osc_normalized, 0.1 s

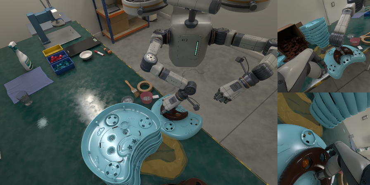R 435 -109 60, -26 -15 -95, 54 -84 -1, 55, tips 15 -1 125, 15 93 126, 6 45 63, -10 43 56, -22 41 51. L 447 131 221, -16 -29 -94, -58 80 -15, 0, tips 15 -39 124, 17 -51 125, 6 -44 69, -10 -41 61, -21 -40 55. Camera 1032 -115 904, -64 -18 -74, -15 98 -10

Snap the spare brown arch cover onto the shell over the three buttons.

[-0.005, 0.004, 0.000, 0.011, -0.008, 0.000, 0.17, 0.000, 0.000, 0.000, 0.000, 0.000, 0.000, 0.000, 0.000, 0.000, 0.000, 0.000, 0.000, 0.000, 0.000, 0.000, 0.000, 0.000, 0.000, 0.000, 0.000, 0.000, 1.00, 0.000, 0.000, 0.000, 0.000, 0.000, 0.000, 0.000, 0.000, 0.000, 0.000, 0.000, 0.000, 0.000, 0.000, 0.000]
